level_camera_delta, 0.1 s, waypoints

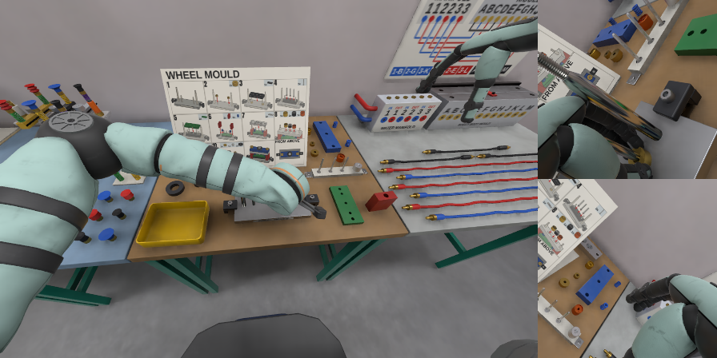R 295 139 293, 0 100 0, -10 0 100, 81, tips 13 -10 103, 20 89 104, 5 90 105. L 66 423 281, 1 100 2, -25 2 -97, 13, tips 13 -26 105, 20 -51 105, 6 -51 105. Base. Head -6 39. Camera 1302, 1 77 64, 100 -2 0

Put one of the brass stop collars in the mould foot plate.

R500500500500500500500t500500500i500500500m500500500 L500500500499500500503t500502500i500498500m500498500 B500501500 E501500
